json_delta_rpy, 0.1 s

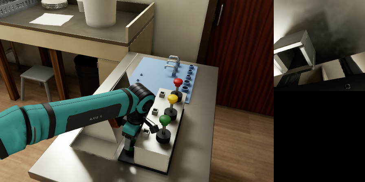R 633 -211 59, -1 12 -99, -100 -5 0, 65. Base. Camera 79 -490 748, 73 35 -58, 45 -89 3

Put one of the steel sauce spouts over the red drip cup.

{"arm": {"position": {"x": -6.2, "y": 2.0, "z": 9.2}, "rotation": {"roll": 3.1, "pitch": 0.1, "yaw": -0.3}}}
